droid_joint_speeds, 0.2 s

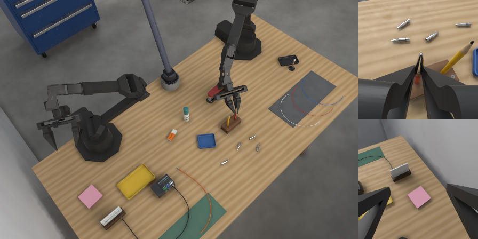R joints -111 -60 131 50 98 105, 178 -591 292, 68 -33 -65, -42 -91 3, 66. L joints 61 16 109 -59 33 -93, 384 88 86, 67 -23 -71, -32 -95 0, 7. Camera 871 -546 1265, -44 30 -85, 62 78 -5

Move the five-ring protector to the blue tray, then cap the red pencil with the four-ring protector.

[0.00, 0.00, 0.00, 0.00, 0.00, 0.00, 0.00, 0.00, -0.02, -0.02, 0.06, 0.02, -0.12, 0.95]
